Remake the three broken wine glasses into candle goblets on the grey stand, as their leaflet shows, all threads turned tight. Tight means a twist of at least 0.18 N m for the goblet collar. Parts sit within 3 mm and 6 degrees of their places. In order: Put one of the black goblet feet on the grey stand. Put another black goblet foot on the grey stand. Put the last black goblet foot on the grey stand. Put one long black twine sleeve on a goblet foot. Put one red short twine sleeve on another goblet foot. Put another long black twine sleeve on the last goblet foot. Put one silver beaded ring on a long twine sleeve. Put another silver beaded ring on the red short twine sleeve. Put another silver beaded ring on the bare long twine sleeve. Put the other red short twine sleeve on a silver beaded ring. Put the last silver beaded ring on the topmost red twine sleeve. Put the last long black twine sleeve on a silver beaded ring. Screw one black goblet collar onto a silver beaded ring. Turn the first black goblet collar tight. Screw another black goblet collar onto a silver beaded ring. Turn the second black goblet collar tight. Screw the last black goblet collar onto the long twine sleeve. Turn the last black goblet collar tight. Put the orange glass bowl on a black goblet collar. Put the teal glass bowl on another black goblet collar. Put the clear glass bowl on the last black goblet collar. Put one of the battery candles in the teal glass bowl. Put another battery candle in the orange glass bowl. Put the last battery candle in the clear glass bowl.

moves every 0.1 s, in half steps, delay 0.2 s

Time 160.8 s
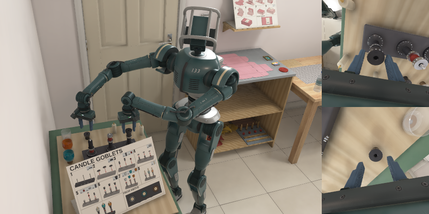C534 R399793626500600499405500532053e436727691 L464778605500600500410500456047e536735584

L500500500500472500500
L500500500
L500500500500500500484
hold
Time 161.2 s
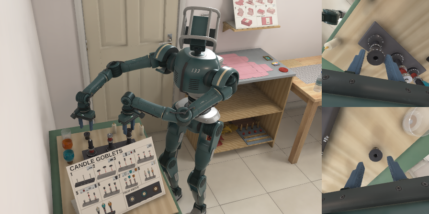C534 R399793626500600499405500532053e436727691 L464778605500600500436500424047e536737585

L500500500
hold
L501500502500504500500
L501500502500538500493
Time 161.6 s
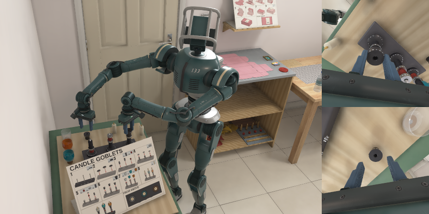C534 R399793626500600499405500532053e436727691 L464778604500600500435500424036e536737585

L501500502500580500500
L501500502498602501500
L501500502499608503500
L501500502499608503500e501490493
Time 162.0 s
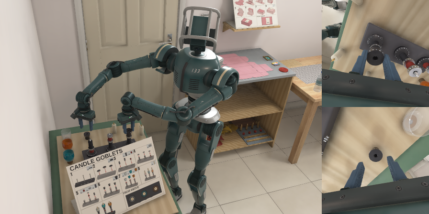C534 R399793626500600499405500532053e436727691 L464778604500600500411500455036e536735585

L501500502499608503500
L501500502501610502500
L501500502501608502500
L501500502499608503500
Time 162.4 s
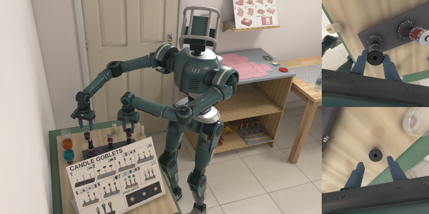C534 R399793626500600499405500532053e436727691 L464779604500600500406500534036e536732583

L501500502499610503500
L501500502500608500500
L501500502500608500500e500498500
L501500502498608501500
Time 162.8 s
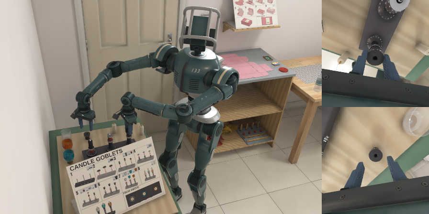C534 R399793626500600499405500532053e436727691 L464779604500600500461500592036e536729582

L501500502498608501500
L501500502499608503500
L501500502499608503500
L501500502498606501500
